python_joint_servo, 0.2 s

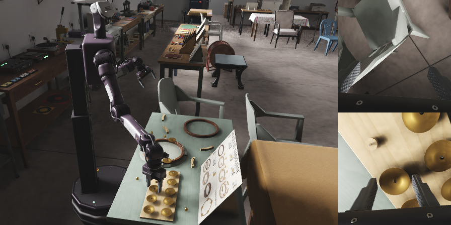R joints 15 31 63 53 6 -86 62, 279 -727 37, 0 0 -100, 71 -71 0, 56. L joints -21 -7 16 137 -2 -87 -79, 399 319 195, 46 13 -88, -78 -41 -47, 110. Torso joints 827. Base. Camera 113 -1750 973, 19 87 -45, 98 -20 3
right.servo_j([0.264, 0.536, 1.097, 0.916, 0.104, -1.507, 1.083])
right.gripper.move(0.056)
left.servo_j([-0.361, -0.114, 0.276, 2.395, -0.033, -1.519, -1.381])
left.gripper.move(0.110)
torso.move(0.827)
base.move(0.000, 0.000, 0.000)

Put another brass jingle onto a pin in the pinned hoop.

right.servo_j([0.266, 0.539, 1.096, 0.912, 0.104, -1.508, 1.084])
right.gripper.move(0.039)
